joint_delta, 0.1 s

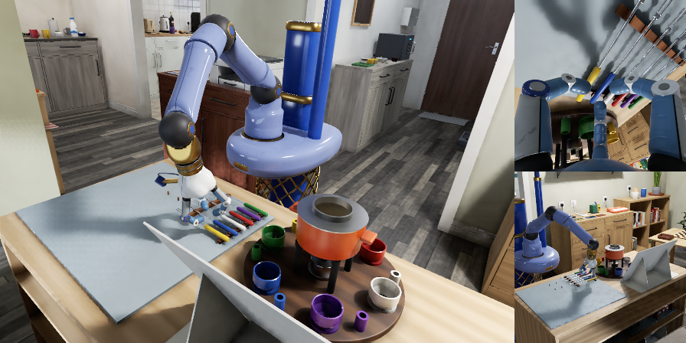R joints -5 51 20 80 -8 66 -154, 514 177 63, -29 5 -96, -96 2 29, 28, tips 0 -22 133, 19 11 133, -19 11 133. Torso joints 462. Base. Camera 1001 690 531, -72 -54 -44, -62 78 6

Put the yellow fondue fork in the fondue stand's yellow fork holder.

R500507498503496486500499t500500500i500500500m500500500 B500500500
